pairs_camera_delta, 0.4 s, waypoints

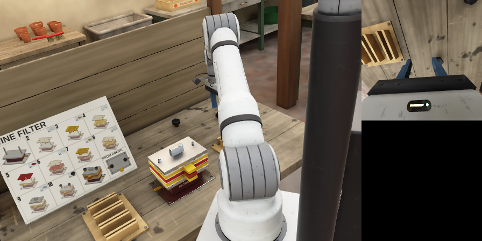R 159 -54 1350, 13 88 45, -46 -35 82, 54. Base. Camera 771, -14 -85 -52

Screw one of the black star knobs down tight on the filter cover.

position x=+15 y=-1 z=+74 rotation rx=+3.9 ry=+0.8 rz=+0.1 | base forward=+0 left=+0 turn_left=+0.0
